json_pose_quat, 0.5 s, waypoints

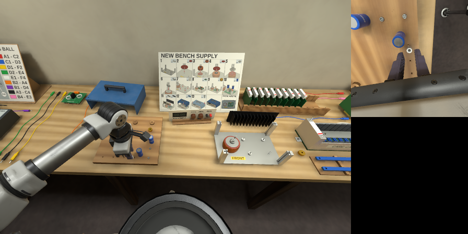R 550 182 58, 0 0 -100, -100 -9 0, 23. Base. Head 0 48. Camera 249 0 609, 67 0 -74, 0 -100 0
{"arm": {"position": [0.550, 0.182, 0.058], "rotation": [0.001, -0.738, 0.675, 0.000], "gripper": 0.023}, "base": [0.000, 0.000, 0.000], "head": [-0.001, 0.839]}

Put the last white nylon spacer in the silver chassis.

{"arm": {"position": [0.551, 0.182, 0.028]}}
